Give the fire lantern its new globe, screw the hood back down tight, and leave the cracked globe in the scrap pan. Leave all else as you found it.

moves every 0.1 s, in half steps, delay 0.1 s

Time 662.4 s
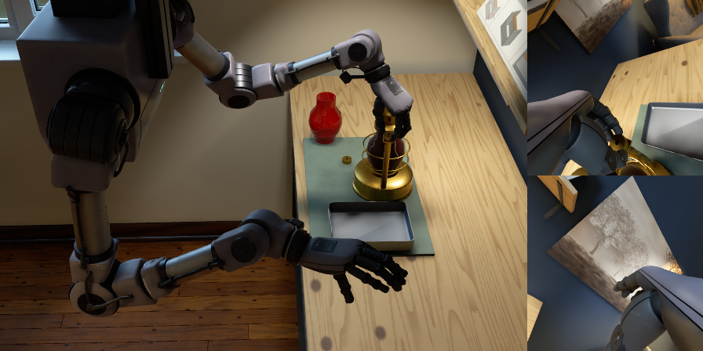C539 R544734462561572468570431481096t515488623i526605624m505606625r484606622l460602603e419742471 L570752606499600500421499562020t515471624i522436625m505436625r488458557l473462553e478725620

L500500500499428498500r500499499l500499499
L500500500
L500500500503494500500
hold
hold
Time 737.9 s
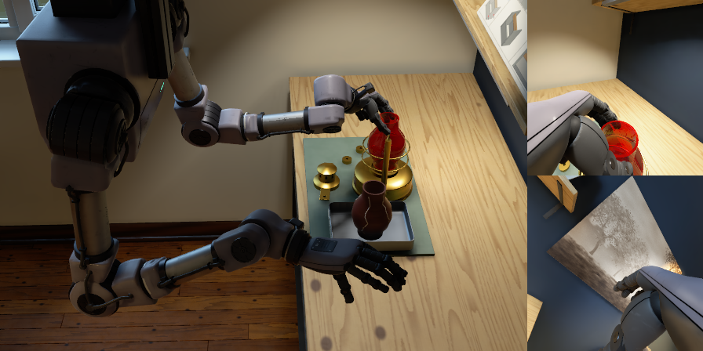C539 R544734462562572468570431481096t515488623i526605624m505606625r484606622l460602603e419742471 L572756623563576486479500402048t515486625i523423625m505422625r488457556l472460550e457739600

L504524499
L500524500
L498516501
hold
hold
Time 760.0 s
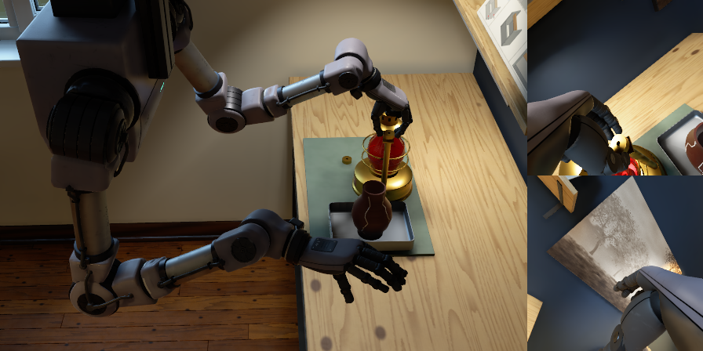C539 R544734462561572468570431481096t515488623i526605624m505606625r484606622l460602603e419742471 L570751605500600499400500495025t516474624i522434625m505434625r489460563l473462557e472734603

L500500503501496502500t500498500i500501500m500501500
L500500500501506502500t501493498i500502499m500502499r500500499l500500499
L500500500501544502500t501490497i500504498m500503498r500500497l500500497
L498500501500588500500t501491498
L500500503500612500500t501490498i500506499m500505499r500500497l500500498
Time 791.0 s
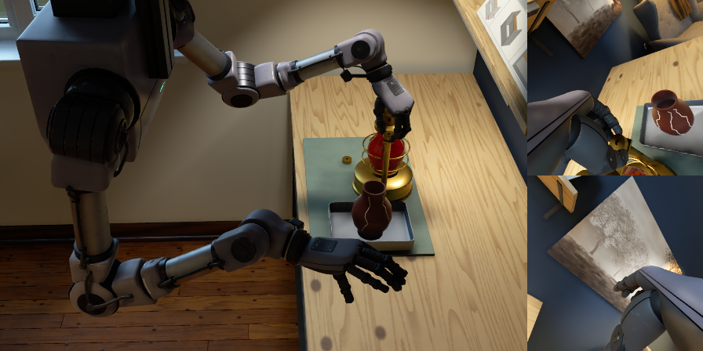C539 R544734462562572468570431481096t515488623i526605624m505606625r484606622l460602603e419742471 L570752606500600501442499581020t516471624i522435625m505436625r489460560l473463555e481723620

L499500498498458501500t500500499i500499500
L500500500500414500500t500500499i500499500m500499500
L499500498500390500500t500501500i500499500m500499500
L500500497499386498500i500498500m500498500
L503500498500384500500
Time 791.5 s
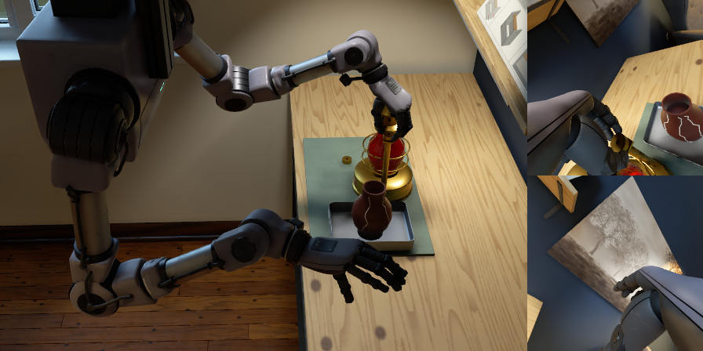C539 R544734462561572468570431481096t515488623i526605624m505606625r484606622l460602603e419742471 L570751606499600500415499552024t516472624i522433625m505434625r489460562l473463556e475728617

L502500499500390500500i500501500r500500504l500500504
L500500497502430499500t499496500i500504500
Lt500501500
L501500502503494500500i500504500
L501500502501506502500i500504500
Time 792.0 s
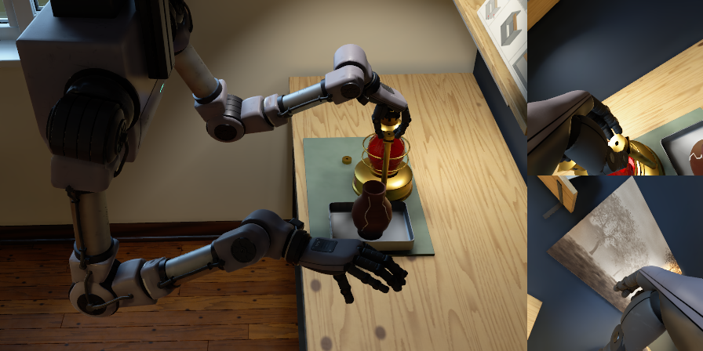C539 R544734462562572468570431481096t515488623i526605624m505606625r484606622l460602603e419742471 L570751605500600499401500483024t515473624i522435625m505433625r489460566l473463559e472735599

L500502500500544500500t500496500i500501500m500501500
L498500501500588500500t500492498i500502499m500502499r500500497l500500498
L497500502500612500500t500493499i500501499
L500498503500618500500t500494499i500504499m500502500r500500497l500500497
L500498500499618498500i500506499m500502500r500500497
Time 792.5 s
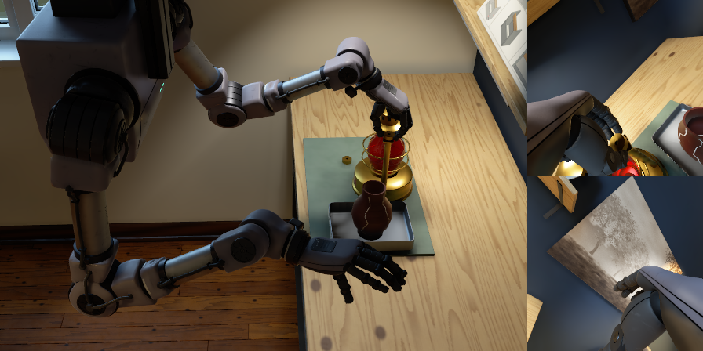C539 R544734462562572468570431481096t515488623i526605624m505606625r484606622l460602603e419742471 L570752605499600501405499532022t516471624i522434625m505434624r489460564l473462558e473731612

L498498501497610500500i500505499r500500498
L498498501497572500500t500498499i500501499m500500499r500500501l500500501
L500498500497520500500t500501500i500499500m500499500
L500498500498460501500i500499500m500498500
L500498500500414500500t500501500i500499500
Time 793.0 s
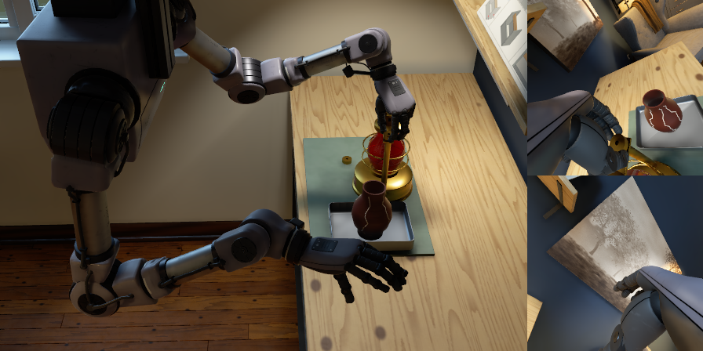C539 R544734462562572468570431481096t515488623i526605624m505606625r484606622l460602603e419742471 L570752605500600500450500586023t516472624i522434625m505434624r489460563l473463557e483722620

L500500497500390500500i500499500
L499500496499382498500m500501500
L503500498499382498500
L502500499502390499500t499500500i500502500m500500501r500500503l500500502
L502502499502430499500t499496500i500505500m500503501
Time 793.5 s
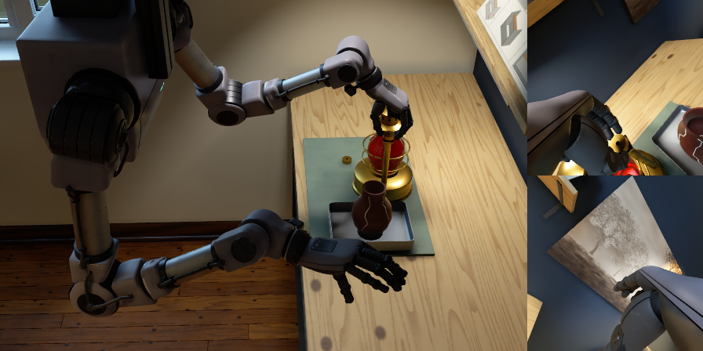C539 R544734462561572468570431481096t515488623i526605624m505606625r484606622l460602603e419742471 L570751606500600499401500514025t516473624i522432625m505434624r489460563l473462557e472732608

Lt500501501i499505500m500504501
Lt500501500i500505500m500505500
L498500501501500502500t500497499i500501499m500501499
Lt500490498i500503499m500501499r500500498l500500499
Lt501486497i500505498m500504498r500500497l500500497
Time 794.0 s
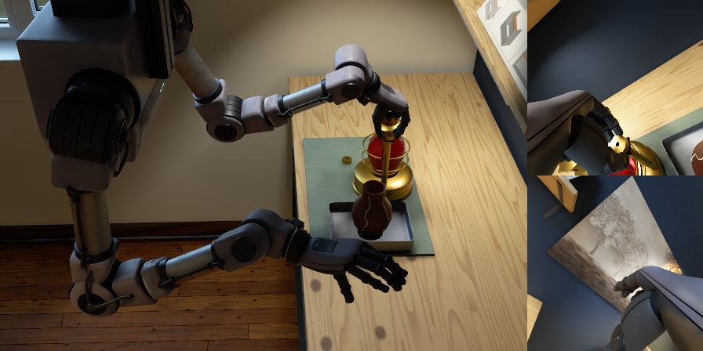C539 R544734462562572468570431481096t515488623i526605624m505606625r484606622l460602603e419742471 L571751605500600499401500483022t515474624i522437626m505436626r489459566l473462559e472735598

L500500500500508500500t501485496i499508498m500506497r500500497
L501500502500546500500m500507497r500500497l500500498
L500500503500588500500t501485496i499509497m500508497r500500497l500500498
L500500503500612500500r500500497l500500498
L498500501500614500500r500500497l500500498
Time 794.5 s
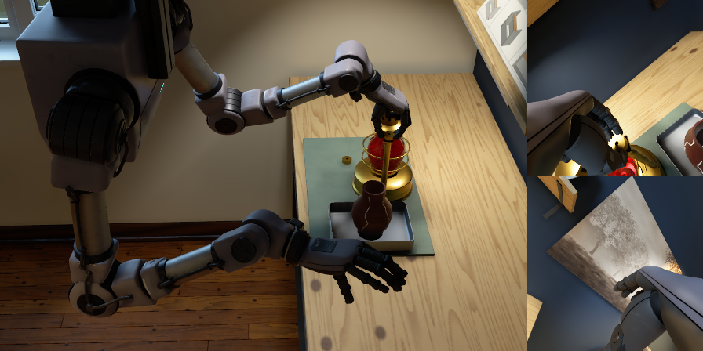C539 R544734462562572468570431481096t515488623i526605624m505606625r484606622l460602603e419742471 L570752605499600500401500515019t515471624i522437625m505436625r489459561l473462556e472733608

L498500501500616500500
L500498503497608500500t500488497i500506499m500505499l500500499
L500498503497570500500t500496499i500502499m500502499r500500501
L500498500497518500500t500501500i500500499m500500499l500500501
L500500500500458500500i500500499
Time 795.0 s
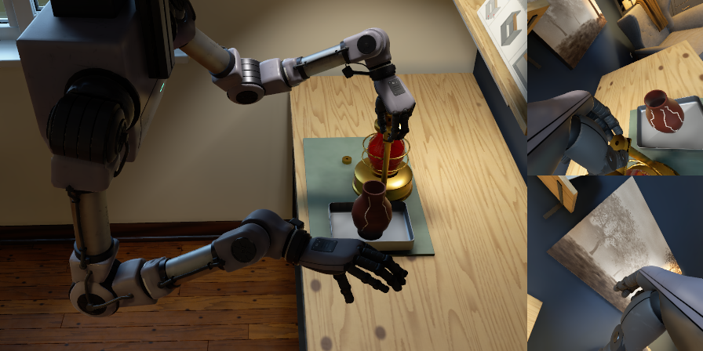C539 R544734462562572468570431481096t515488623i526605624m505606625r484606622l460602603e419742471 L570752606500600500450500586020t516471624i522436625m505436625r488459559l473462554e483722620

L500498500500414500500t500501500m500499500
L499500498500390500500t500501500i500499500
L502500499500384500500t500503500i500498500m500498500
L503500500500382500500t500502500
L502500499502390499500t500497500i500498500m500501500r500501507l500500505
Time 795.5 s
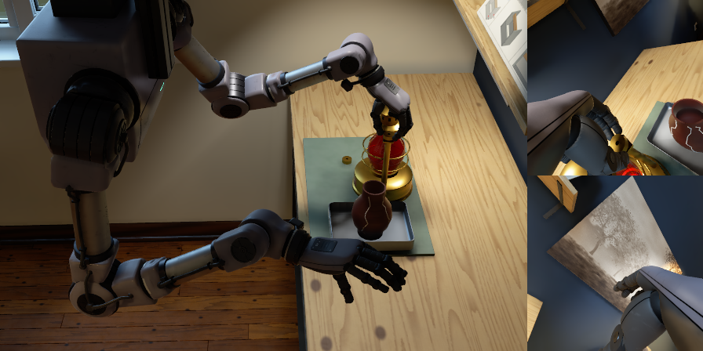C539 R544734462561572468570431481096t515488623i526605624m505606625r484606622l460602603e419742471 L570751605499600500406499534025t515474624i522433625m505434625r489459559l473462555e473730613

L500502497502430499500t500494500m500504500
Lm500504500
L500502503501496502500t500499500m500501500
L501502502501506502500t501493498i500502500m500502499r500499499l500500499
L500502500500544500500t501487496i500505499m500505498r500500497l500500497
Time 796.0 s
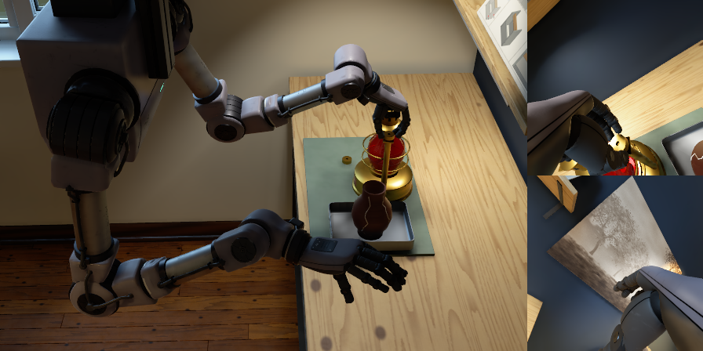C539 R544734462562572468570431481096t515488623i526605624m505606625r484606622l460602603e419742471 L570751605500600499401500483024t515472625i522432625m505435625r489460566l473462560e472735598

L500500500500588500500t501484495i499507498m500507497
L500500503500614500500i500505499r500500497l500500498
L501498502500620500500m500508497r500500497l500500498
L500498500499618498500t499486496r500500497l500500498
L500498500497610500500t499490497i500503499m500506498
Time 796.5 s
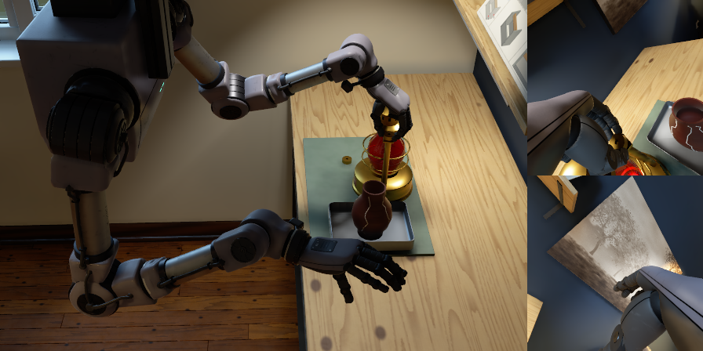C539 R544734462562572468570431481096t515488623i526605624m505606625r484606622l460602603e419742471 L570752605499600501415498552019t517469624i522435624m505435625r489460562l473462556e475728616

L500498500497570500500t500496499i500501499m500502499r500500501l500500501
L500498500497520500500t501500500i500499500m500499500r500500502
L500498500497460500500t500501500
L502498499500414500500i500499500m500499500
L500500497500390500500t500501500i500499500
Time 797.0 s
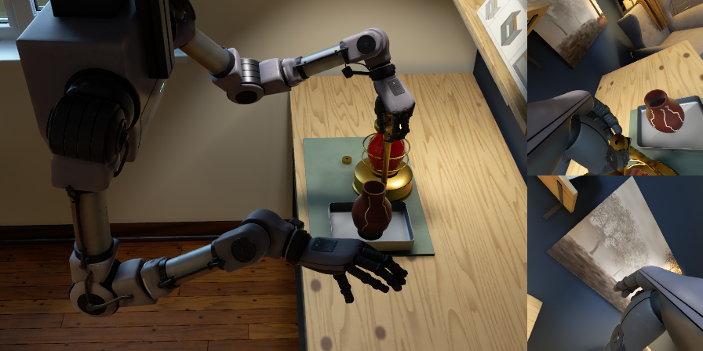C539 R544734462562572468570431481096t515488623i526605624m505606625r484606622l460602603e419742471 L570752606500600500441500581023t517471624i522434625m505434625r489460562l473462556e481723620

L500500497500384500500m500499500
L502500499499382498500
L502500499502390499500t498499500i500499501m500501500r500500504l500500503
L500502497502432499500i500502501m500505500
L500500497503472500500t499500500i500503500
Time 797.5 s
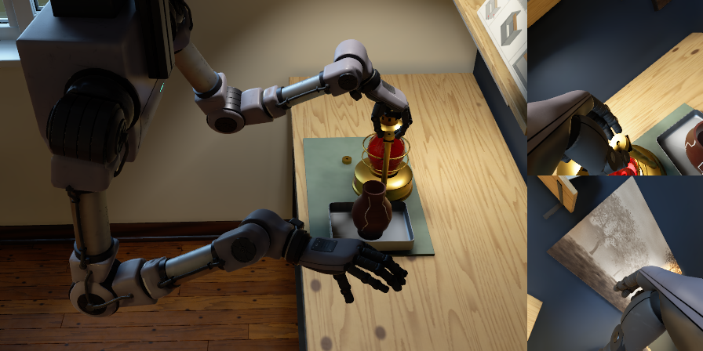C539 R544734462561572468570431481096t515488623i526605624m505606625r484606622l460602603e419742471 L570751606500600499400500495025t516473624i522432625m505433625r489460563l473462557e471734603

Li500505500m500499500l500500501
L500500500501506502500i500505500m500499500
L500502500500544500500t500496499i500501499m500502499
L498502501500588500500t501490498i500503499m500506499r500500498l500500499
L497500502500612500500t501484496i500505498m500508497r500500497l500500497
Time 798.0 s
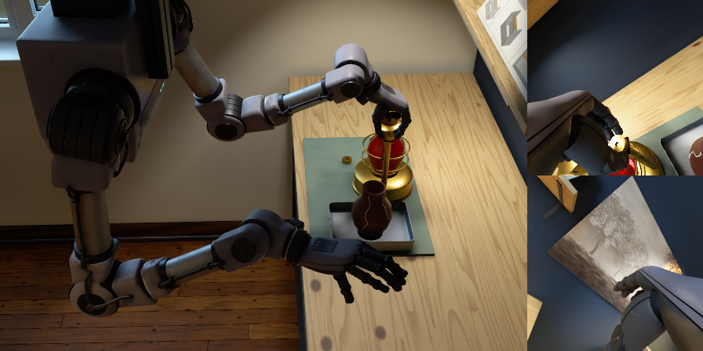C539 R544734461562572468570431481096t515488623i526605624m505606625r484606622l460602603e419742471 L571752605500600500400500494023t515473624i522436626m505435625r489460566l473462559e472734602

L498500501500618500500i499507498m500508497r500500497
L498500501498616501500t500486496i499508498m500509497r500500497l500500498
L498498501497610500500t500489497i500506498m500507498l500500499
L498498501497568500500t500496499i500502499m500502499r500500501
L498498501497518500500t501500500i500499500m500499500l500500501
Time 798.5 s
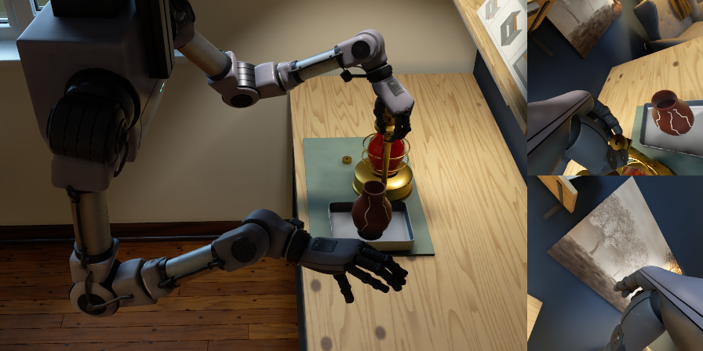C539 R544734462562572468570431481096t515488623i526605624m505606625r484606622l460602603e419742471 L570752606500600501442499581020t516470624i522435625m505436625r489460562l473462556e481723620

L500500500498460501500t500501500i500499500
L500500500500414500500i500499500m500499500
L499500498500390500500t500501500i500499500
L500500497500384500500t500502500i500498500m500498500
L503500498500384500500
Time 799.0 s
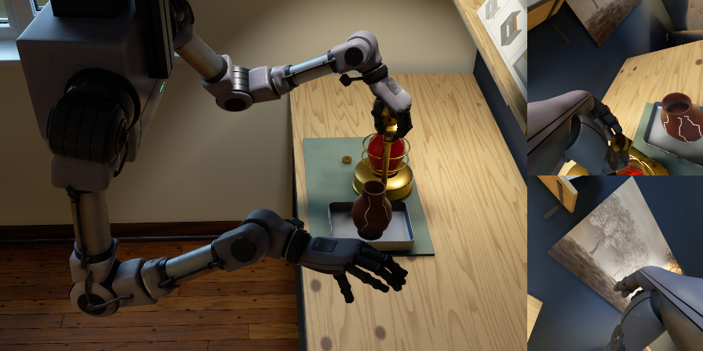C539 R544734462561572468570431481096t515488623i526605624m505606625r484606622l460602603e419742471 L570752606499600500415499552024t516472624i522433625m505434626r489460563l473462557e474728617

L503500498502388499500t499498500i500501500m500501500r500500503l500500502
L499500498502432499500t499495500i500504500m500501500
Lt499500500l500500502
L501500502503494500500i500504500
L501500502503502500500t500497499i500501500m500502499
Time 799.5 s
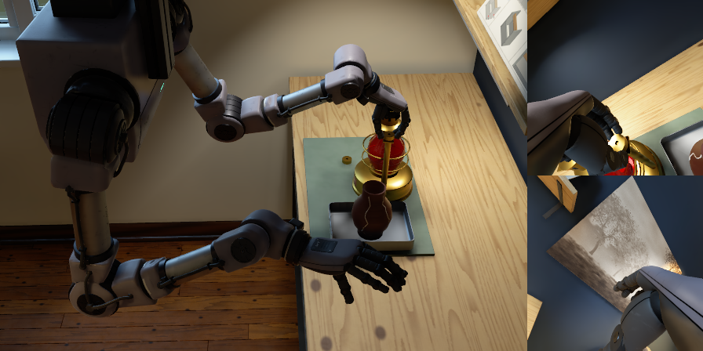C539 R544734462562572468570431481096t515488623i526605624m505606625r484606622l460602603e419742471 L570752605500600499401500483023t515472625i522434625m505434626r489460566l473462559e472735599

L500500500500534500500t501490498i500502499m500504499r500500498l500500499
L498500501500568500500r500500497l500500497
L500500503500584500500i500502499m500503499r500500497
L500500500500588500500t500491498i500505499m500503499r500500497l500500497
L500498500500590500500t500490498i500506499m500504499r500500497
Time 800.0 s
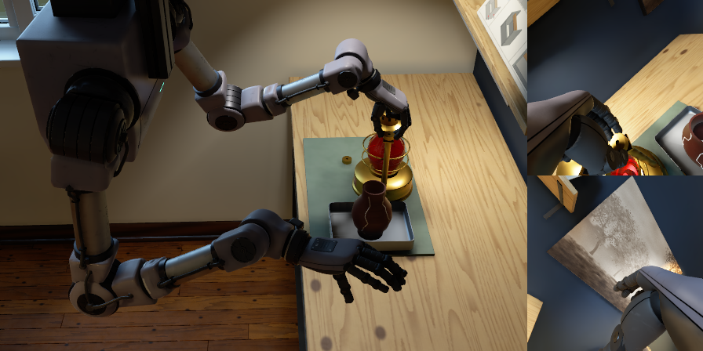C539 R544734462562572468570431481096t515488623i526605624m505606625r484606622l460602603e419742471 L570752606500600500402499520021t515471624i522434625m505436625r489460564l473462557e472732609

L500498500497592500500t500488497i499507499r500500497l500500498
L500500500497590500500t501487496i499507498m500506498r500500497l500500498
L500500500497582500500t501485495i499508497m500506497r500499497l500499498
L499498498497552500500r500499497l500499498
L499498498498522501500i499508498l500499498
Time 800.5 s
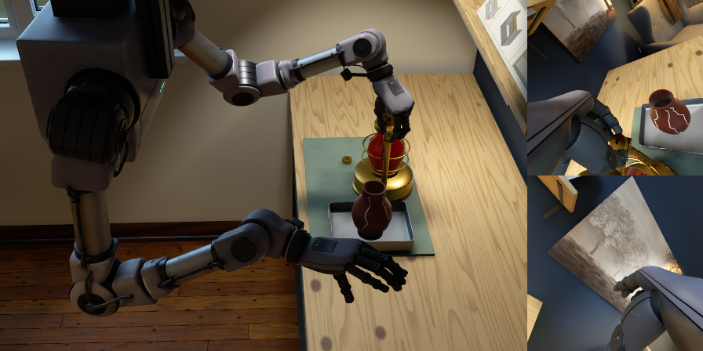C539 R544734462562572468570431481096t515488623i526605624m505606625r484606622l460602603e419742471 L570752606500600500445500583019t515470624i522435625m505436625r489460559l473462554e481723620

L499498498500504500500t501488497i500506499m500504499r500499498
Lt502490498l500499499
Lt501492498i500505499m500504499
L500500500500498500500t500497499i500502499m500501499r500500501
L500500500500492500500t500500499i500499500m500500499r500501501l500501501
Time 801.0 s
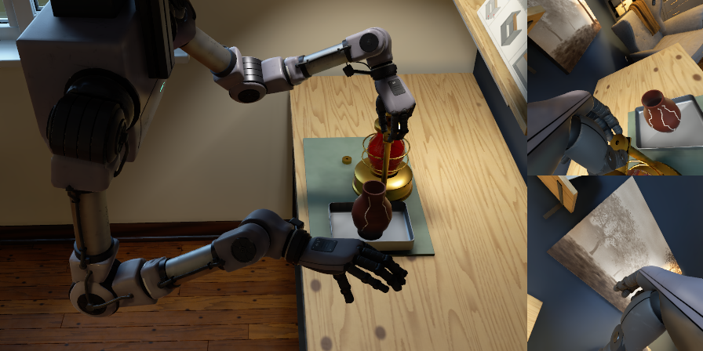C539 R544734462562572468570431481096t515488623i526605624m505606625r484606622l460602603e419742471 L570752606500600500453500588020t514471624i522435625m505436625r488458556l472461551e483721620

L499498498500468500500m500499500
L500498497500442500500t500500499i500499500m500499500
L500500497500426500500t501500500i500499500m500499500
L500502497500422500500t500501500i500497500m500498500
L500502497500422500500i500499500m500498500
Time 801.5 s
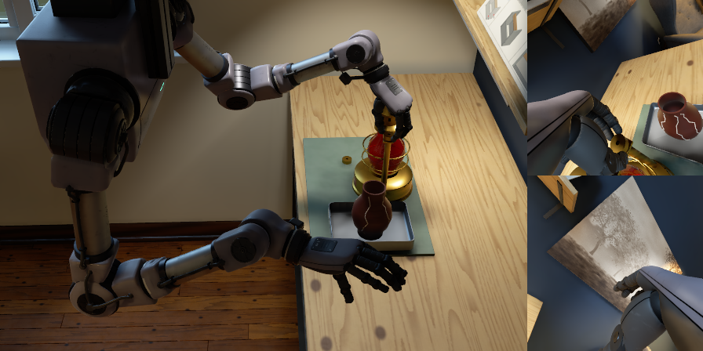C539 R544734462561572468570431481096t515488623i526605624m505606625r484606622l460602603e419742471 L570751605500600500421500561025t514473624i522433625m505434625r488459557l473461552e477726619

L502502499500428500500t501500501i500502500m500501501r500501509l500501507
L502500499500452500500t501497501i500505500m500504501
Lt501496500i500505500m500505500r500500507
Lt501500500i500505500m500505500
L500500500502506499500t501495499i500501500m500503499
